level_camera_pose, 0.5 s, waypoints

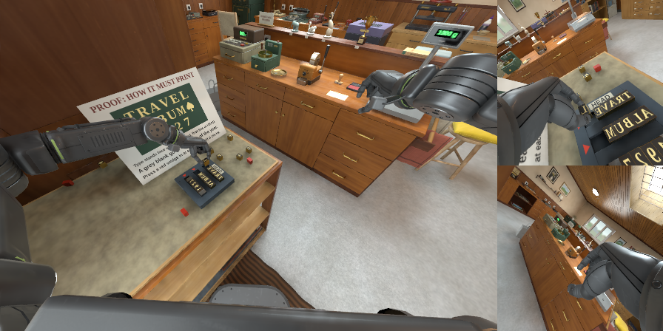R 289 220 401, 2 88 47, 4 -47 88, 19, tips 12 18 104, 13 61 105, 6 37 63, -9 34 55, -18 33 50. L -164 457 415, 19 97 -17, -68 1 -73, 8, tips 12 -25 104, 13 -55 105, 6 -37 52, -9 -35 47, -18 -35 43. Base. Camera 536, 0 76 65, 100 0 0
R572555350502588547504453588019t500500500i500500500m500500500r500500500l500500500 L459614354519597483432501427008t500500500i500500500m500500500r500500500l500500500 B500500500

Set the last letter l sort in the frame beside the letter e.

Rl501500500 L459618353513596474432489427000t501487495i502514496
